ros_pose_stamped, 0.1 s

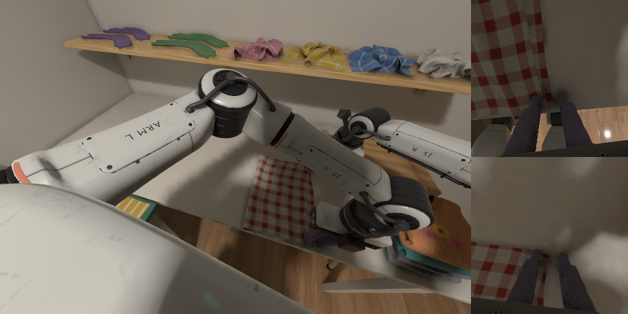R 600 -91 802, 22 15 -96, 15 -98 -12, 28. L 330 -125 799, -1 10 -100, 12 -99 -10, 28. Base. Head 24 49. Camera 141 31 1279, 60 27 -76, 41 -91 0
right_pose: {position: {x: 0.6000, y: -0.0912, z: 0.8024}, orientation: {x: -0.988, y: -0.068, z: -0.118, w: 0.070}}
right_gripper: {position: 0.0279}
left_pose: {position: {x: 0.3302, y: -0.1250, z: 0.7990}, orientation: {x: -0.997, y: -0.061, z: 0.003, w: 0.048}}
left_gripper: {position: 0.0279}
base: {forward: 0.0000, left: 0.0000, turn_left: 0.000}
head: {pan: 0.418, tilt: 0.860}

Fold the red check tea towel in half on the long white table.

right_pose: {position: {x: 0.6011, y: -0.1035, z: 0.8022}, orientation: {x: -0.990, y: -0.065, z: -0.119, w: 0.041}}
left_pose: {position: {x: 0.3313, y: -0.1372, z: 0.7991}, orientation: {x: -0.998, y: -0.061, z: 0.001, w: 0.019}}
